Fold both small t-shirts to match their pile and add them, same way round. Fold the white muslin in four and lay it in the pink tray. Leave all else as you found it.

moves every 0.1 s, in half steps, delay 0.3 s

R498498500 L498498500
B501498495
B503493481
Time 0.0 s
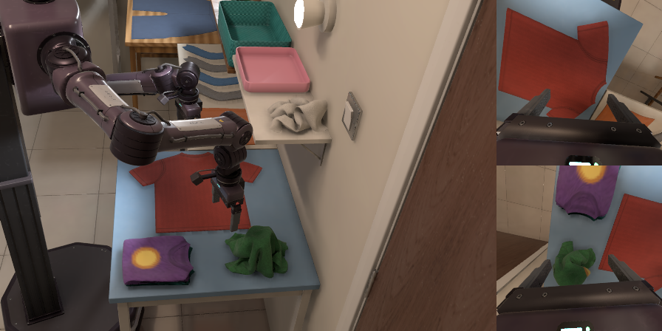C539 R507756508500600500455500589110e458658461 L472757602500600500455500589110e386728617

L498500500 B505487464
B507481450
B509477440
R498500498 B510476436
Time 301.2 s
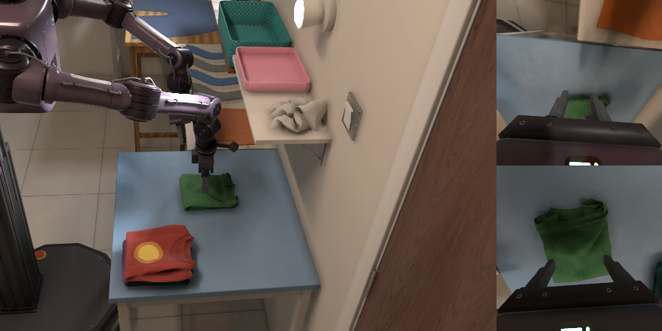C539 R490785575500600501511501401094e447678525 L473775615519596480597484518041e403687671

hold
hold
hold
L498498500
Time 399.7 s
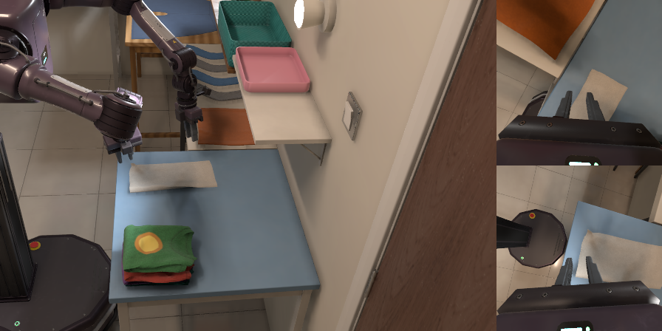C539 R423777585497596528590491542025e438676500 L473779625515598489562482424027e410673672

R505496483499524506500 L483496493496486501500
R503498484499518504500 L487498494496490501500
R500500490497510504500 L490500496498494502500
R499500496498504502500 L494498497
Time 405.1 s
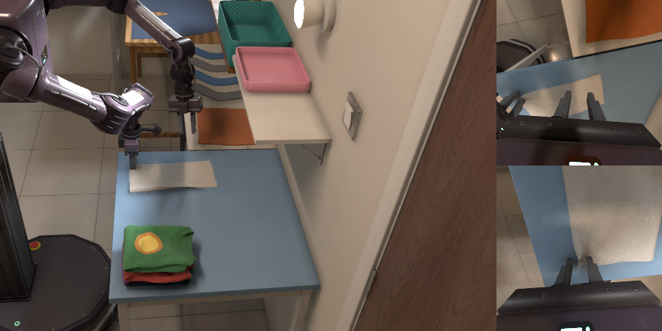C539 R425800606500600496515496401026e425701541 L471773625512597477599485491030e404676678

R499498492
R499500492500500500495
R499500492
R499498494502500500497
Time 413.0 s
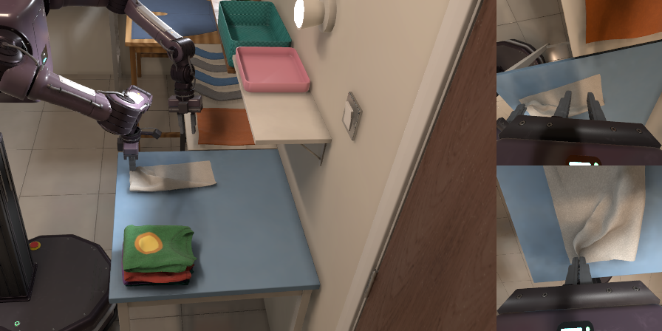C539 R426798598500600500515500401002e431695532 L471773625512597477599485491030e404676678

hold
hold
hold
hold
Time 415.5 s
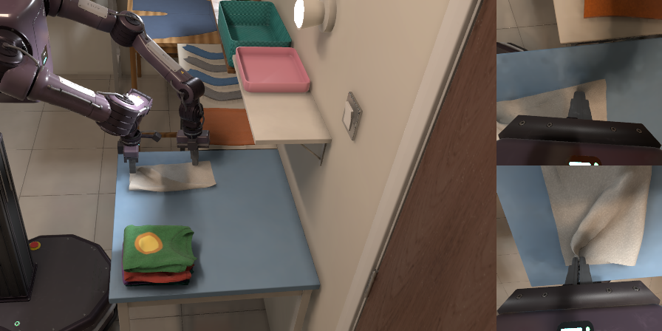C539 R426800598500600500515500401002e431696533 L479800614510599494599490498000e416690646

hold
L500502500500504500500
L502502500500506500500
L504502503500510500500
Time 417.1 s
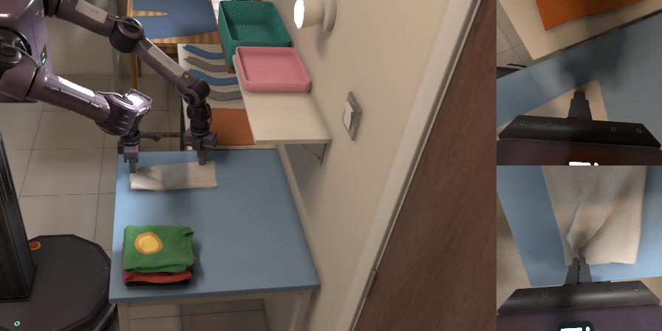C539 R426800598500600500515500401002e431696533 L486800616509599494595489469000e418690636

L503502505500508498500
hold
hold
hold
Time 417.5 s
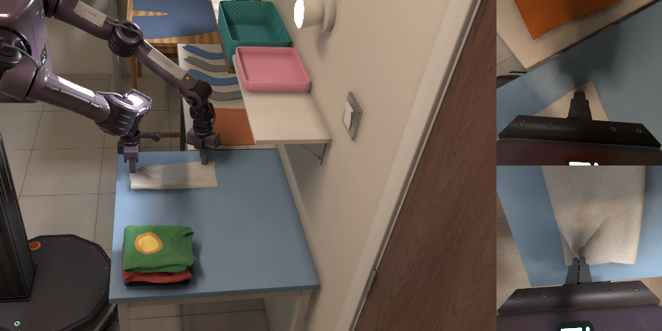C539 R426800598500600500515500401002e431696533 L488800617509599494592489461000e418691630

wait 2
L499504504e496510473
L505502505e492514458
L505496505e498506477
L502488502500500498506e505494509
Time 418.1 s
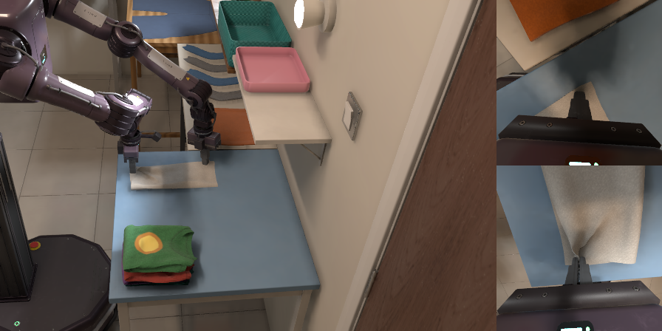C539 R426800598500600500515500401002e431696533 L488800617509599494591489461000e418691628

L497482504500498500500e509482530
L493474503498494500508e509480544
L491470503496492499500e503482547
L489470502494492499510
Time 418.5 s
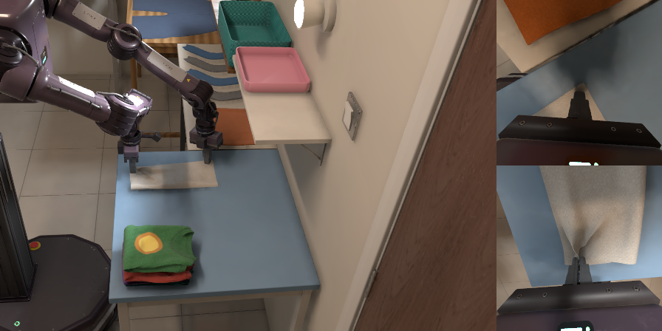C539 R426800598500600500515500401002e431696533 L490798618509599494592489461000e419690629

L488476502496492499500
L487476504496492499514
L487476504496490499500
L485476506494490499504
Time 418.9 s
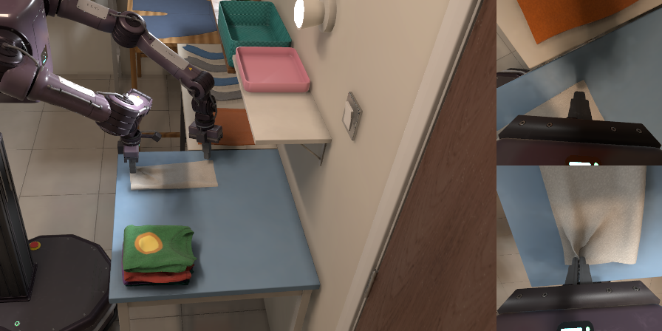C539 R426800598500600500515500401002e431696533 L489793618511599492594487467002e419686642

L483478505494492499500
L483480505496492499500
L485484504496494499500
L489488502498496500500
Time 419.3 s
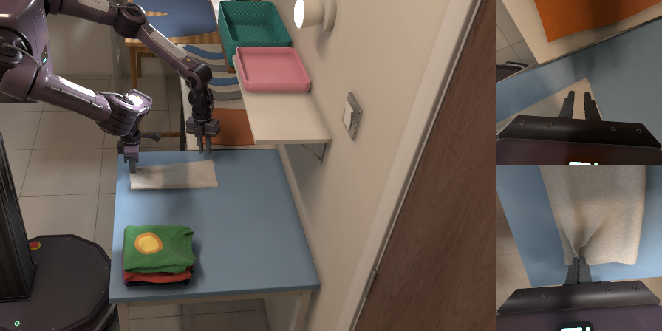C539 R426800598500600500515500401002e431696533 L486788620512599489596485474018e417683652

L492494501
L496496499500500502503
hold
L498498498500500500500
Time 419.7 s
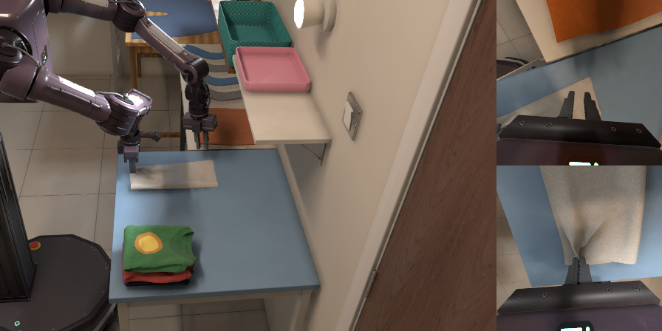C539 R426800598500600500515500401002e431696533 L484786621513598488596485478018e416682657

hold
hold
hold
hold
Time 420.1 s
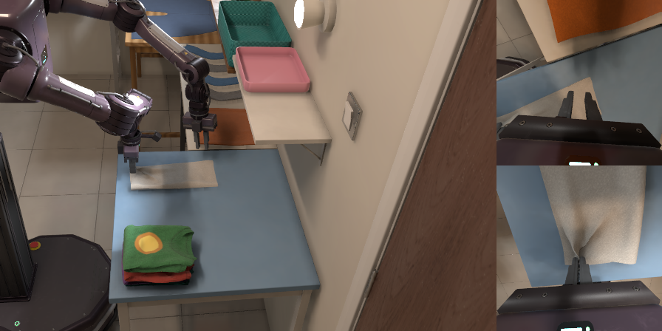C539 R426800598500600500515500401002e431696533 L484786621512598488596485478021e416682657

R498500498
R498496498
R498490500
R496486501
R495490503
R495494505
R495496507
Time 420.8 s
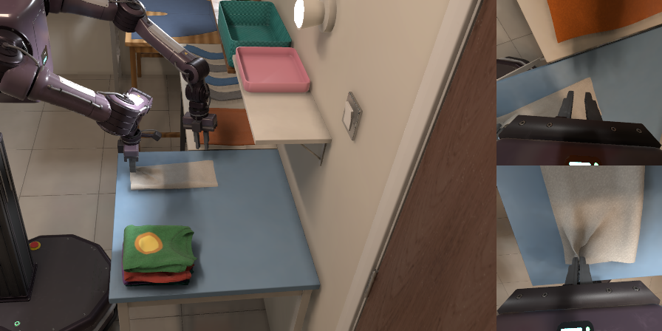C539 R426798599500600500515500401002e431695533 L484786621512598488596485478021e416682657

R494496509
R493498509
R493500507500500500510
R495500505500500500508
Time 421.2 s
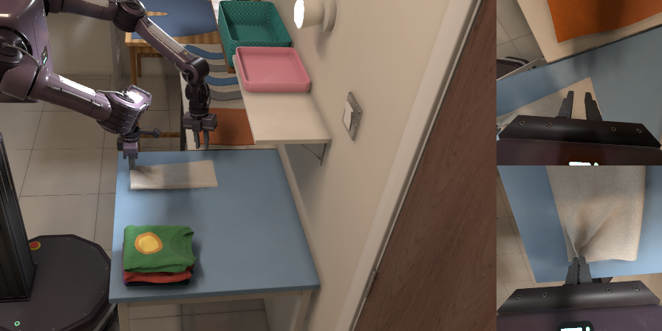C539 R425798601500600500515500401002e431695534 L484786621512598488596485478021e416682657

R497498504500500500514
R500498502
R500498502500500500517
R498498502
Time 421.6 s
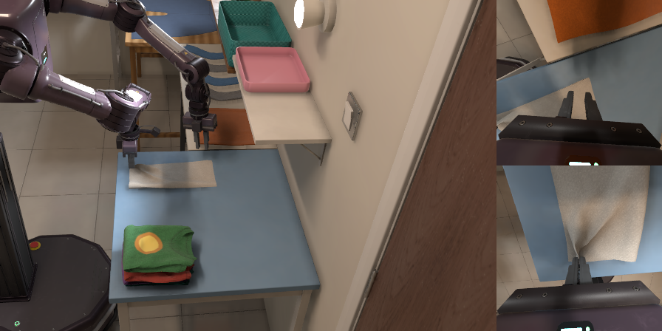C539 R424798602500600500515500401002e430696536 L484786621512598488596485478021e416682657

R497498504500500500503
R497498504
hold
R498498500
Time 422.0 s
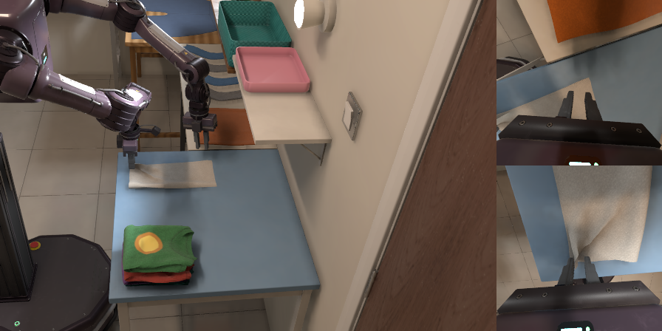C539 R424797603500600500515500401022e430696537 L484786621512598488596485478021e416682657

hold
hold
hold
R495492503 L486494502498496500500
R495482507 L475488506496492499500
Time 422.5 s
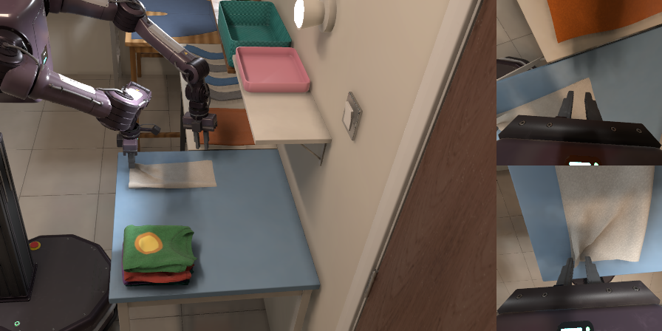C539 R424797604500600500515500401022e430696538 L484786621512598488596485478021e416682657

R495474507502506498500 L462484510494488501500
R494468501504514499500 L452484509491486503500
R494464485506522501500 L448484506493486503500
R494462473508528501500 L447486500495488503500
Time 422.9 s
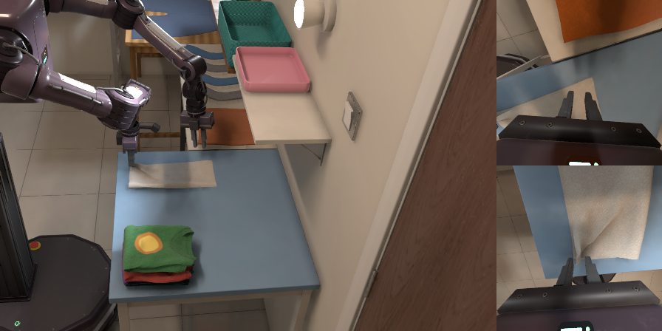C539 R423794605500600501513501401022e430695538 L480784622513598486598485484021e412681664

R496466463508530501500 L450490496495488503500
R496472461508530501500e511494443 L452494496495488503500
R495484465508532501500 L456496495495490503500
R496492471506532503500 L462496494495492503500
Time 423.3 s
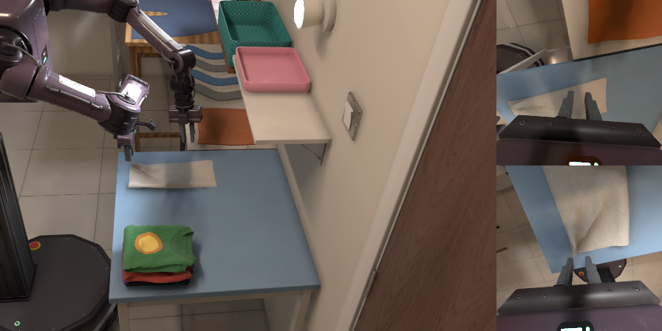C539 R422786601500600506493506400022e433694527 L469781623512598483599487494021e405681674

R496498473503532505500 L465498492
R498500473503532505500 L465500490498496502500
R498500473505530507500 L467500491498496502500
R500500474505530507503 L469498491500496502503
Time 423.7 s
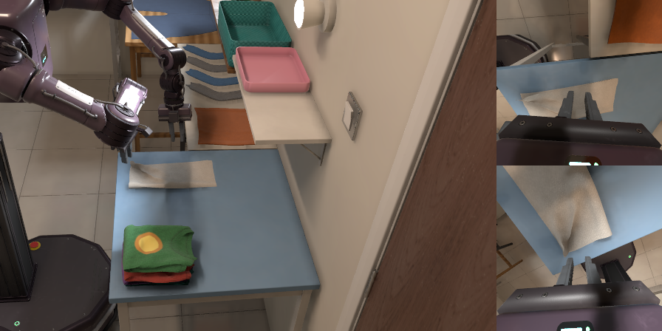C539 R422784594500599510469510405022e433695517 L460781622511597480599488501021e400682679

R500500474503532505500 L469498489500496502500
R498500473503532505500 L469498491498496502500
R498498475505530505500 L469498491498496502500e493498507
R499498478505530505500 L471498491500496502500e495498505
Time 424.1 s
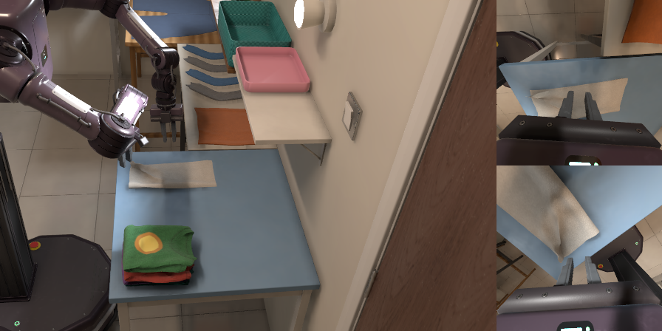C539 R422784588499599513447511416022e431697508 L453781620511597480599490504021e397682682

R499500478503532505500 L473498492500496502500e495500505
R500500476503532505500 L471500491498496502500
R502498476503532505500 L473498490498496502500
R501498478505532505500 L475498492500496502503
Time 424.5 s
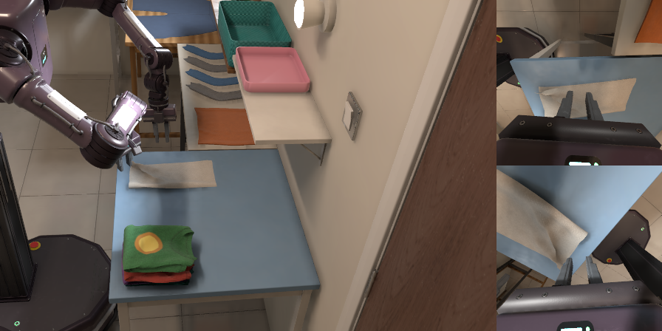C539 R422784584499599517428511432025e429698500 L447781619510597479599491508024e395682684

R501500480505530505500 L477500492500496502500
R501500480503530505503 L477500492498496502500
R503500480503532505500 L479500493498496502500
R501500480505532507500e486496472 L481498493498496502500
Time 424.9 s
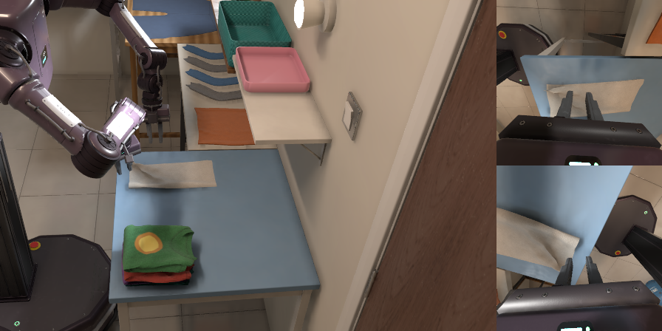C539 R423784579499598520413510451025e425699492 L442781617510597478599493511024e393683685

R503498480505530505500 L485498492500496502500
R503498482503528505500 L487498494500496502500
R502500486503522505500 L489500494
R502500490502516502500 L492500497498498500500
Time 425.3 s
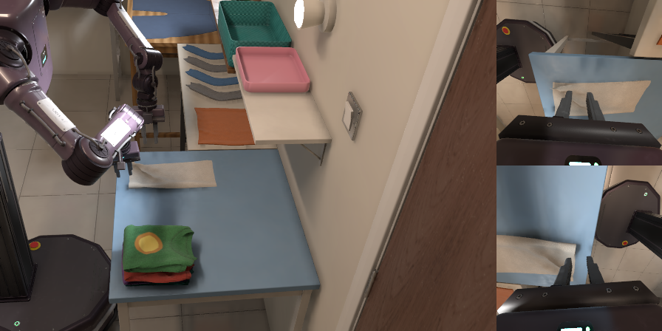C539 R424784575501597523404507474028e422699485 L438781616509597477599494514027e391683686

hold
L496498499500498500500
R500498500500500500500
hold
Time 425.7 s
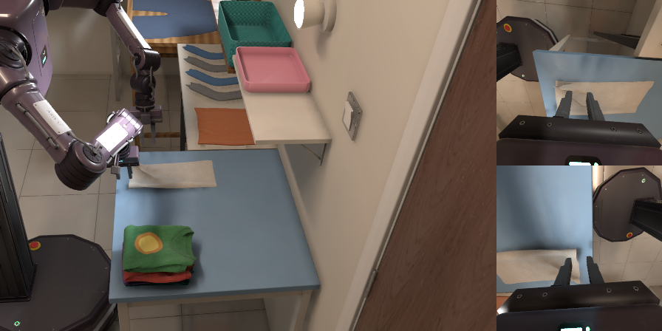C539 R424784573501597525401505486028e420699483 L437781615509597477599495516027e391684687

hold
R498500500 L493500495
R500500502498500500500 L483502491502500500500
R501502506 L476506486504500501500
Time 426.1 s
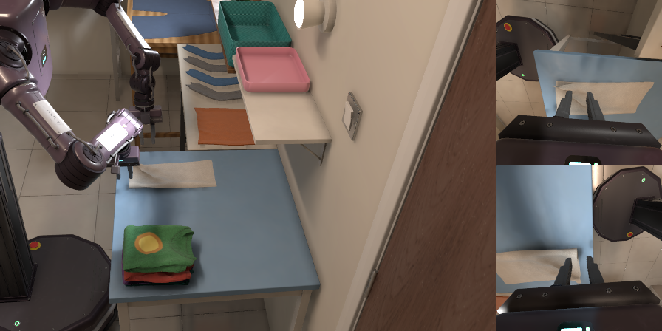C539 R425784573501597525401505486028e420699483 L437781615509597477599495516027e391684687

R505502509496500499500 L471508481504500503500
R505504507 L471512479504502503500
R505506507496500501500 L473514480504502501500
R503508507496500501500 L475516480504500501500
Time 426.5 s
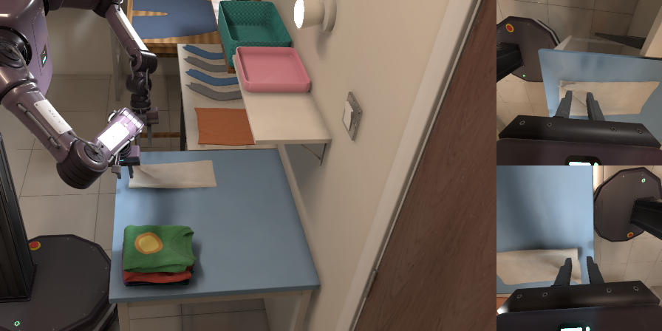C539 R425785574501597523401505486028e421699485 L432782612508597479599496516027e391685686

R505508507496500499500 L478518482504500501500
R505510507494500499500 L484520485504500503500
R505514507 L486522486506500503500
R505518507496500499500 L490524486506500501500
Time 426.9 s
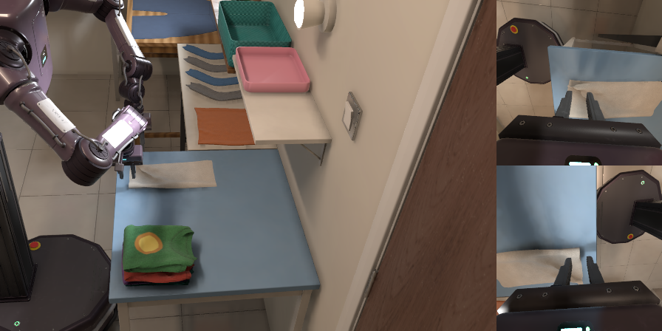C539 R427787576501598520401504486028e423701489 L427786608507598481599496515027e393688683

R505524505494500499500 L492526485506500501500
R503528505 L496530487504500501500
R500530502498500500500 L497530493e511510481
R498530500498500500500 L498528498
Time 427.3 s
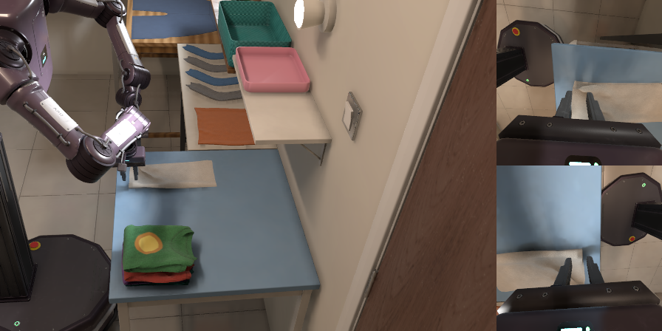C539 R428791577501599516401504486028e424702494 L425791605505599485599497515027e395692678

R498530500 L500526500
R498524500 L498522500
R498516500 L498516500
hold
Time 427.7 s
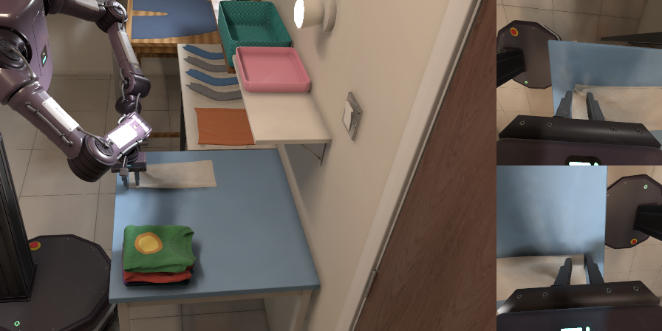C539 R429798578501599514401503486028e423705497 L425798604505599486599497515027e396694675

R498502498
L498502500502500500500
hold
hold
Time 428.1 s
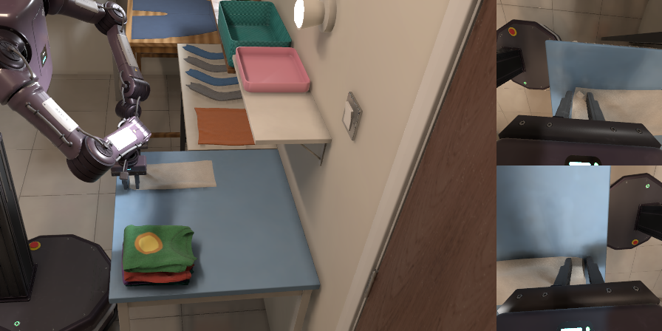C539 R429800578501599514401503486028e422705497 L425800604506599486599497515027e396695675

R500500498500500500495 L500502500500500500496
R502502498
R504502499500500500494 L502502500500500500494
R506502499 L504502501
R506502501500500500494 L506502501
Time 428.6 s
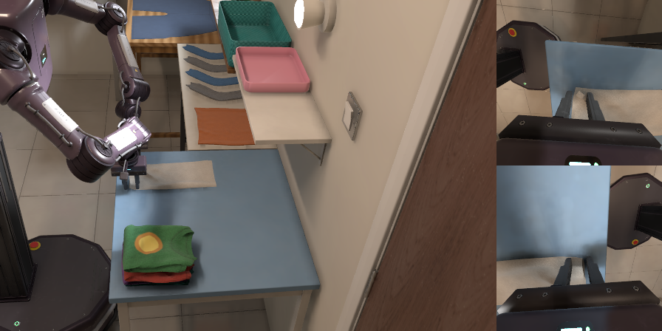C539 R429800578501599515401503486028e422705497 L425800604506599487599496515027e397695675

R506500501 L504502501500500500494
R504500501500500500494 L506502501
R506500501 L506502501500500500495
R506502501500500500497 L506502501
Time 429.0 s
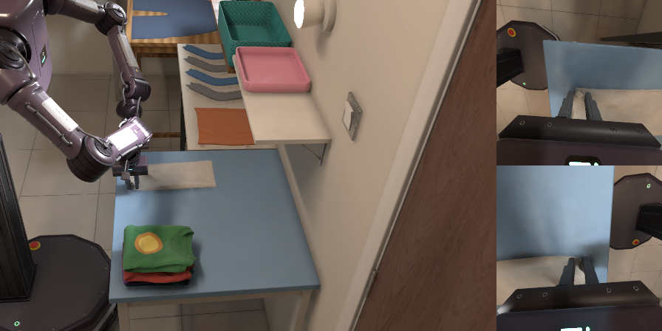C539 R430800578501599515401504486016e423705497 L426800604506599487599496515015e397695674

L504502501500500500497
R502502498500500500497
L500504500500498502497
hold
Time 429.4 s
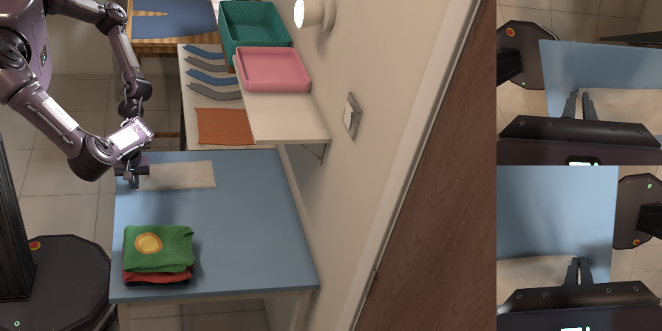C539 R431800578501599514401504486004e423705498 L428800604506599487599496515009e397695674

L498502502500500500497
hold
R500502498500500500504
L498502502502500500510
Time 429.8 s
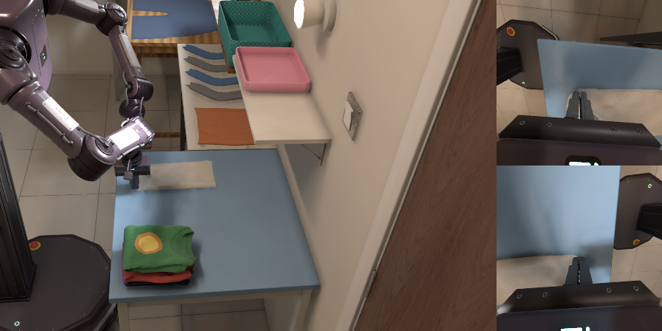C539 R431800578501599515401503485002e423705498 L428800604505599487599497516002e397695674

L498498502504500501506
L498496502508500501512
L498494500510500504500
L500492498510500504513
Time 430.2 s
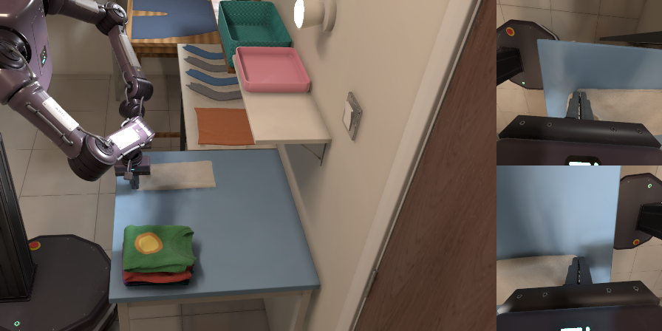C539 R432800578501599515401503485002e423705498 L428800604506599487599496515002e398695674

L500494498508500501500
L498496498508500501505
L498498500510500502500
L498498500510500502500
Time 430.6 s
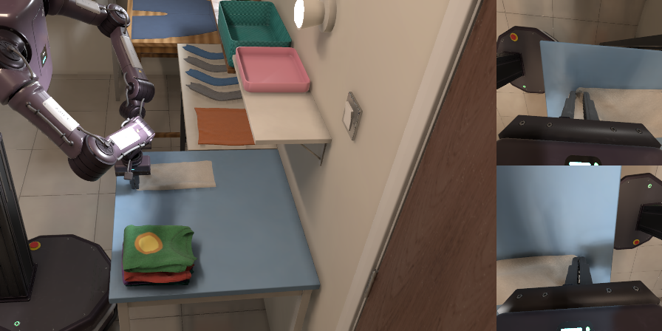C539 R432800578501599515401503485002e423705498 L428799604504600494599497515020e400695670

hold
hold
hold
hold
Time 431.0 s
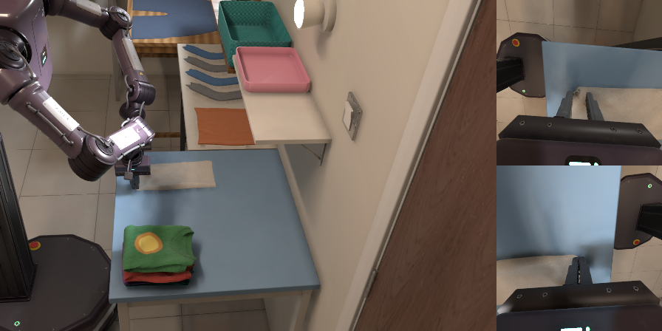C539 R432800578501599515401503485002e423705498 L428799604502600500599498515025e403696667

hold
L498500500
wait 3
L498502500
L498504500
L498506500
L500506500
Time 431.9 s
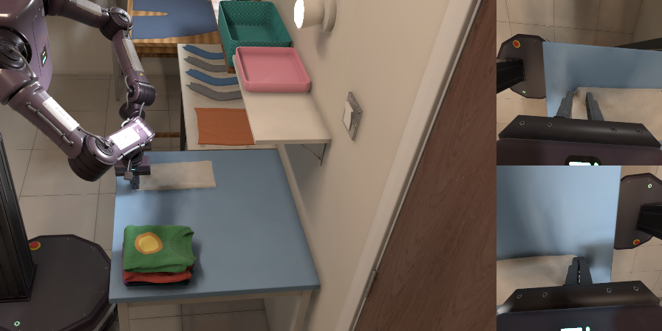C539 R432800578501599515401503485002e423705498 L428799604502600500599498515025e403696667

L500506500
L498506500
hold
hold
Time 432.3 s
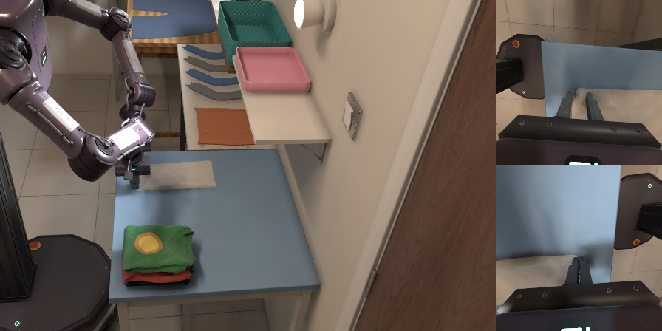C539 R432800578501599515401503485002e423705498 L428800604502600500599498515025e402697667

L500504500500500498495
L502504500
L502506500500500498494
L504506501
hold
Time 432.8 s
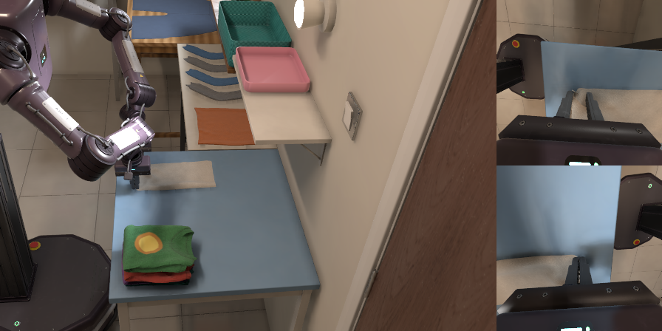C539 R432800578501599515401503485002e423705498 L428800604503600500599497515025e402697667

L504504503502500498494
hold
L504504503501500496495
L504506503
